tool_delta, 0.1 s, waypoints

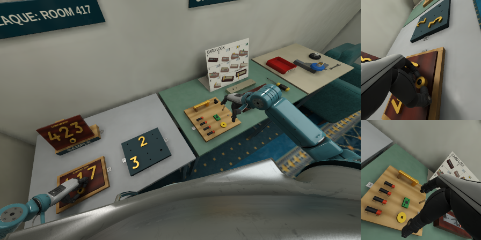R 247 487 393, 0 100 0, -25 0 97, 96, tips 15 -12 123, 21 106 124, 4 106 125. L -461 655 48, 1 100 0, -34 0 -94, 13, tips 17 -26 107, 17 -65 108, 7 -44 74. Base. Camera 676, 0 82 57, 100 0 0

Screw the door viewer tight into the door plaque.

R500500500 L500500500500500495499t500500499i500501498m500500500 B500500500
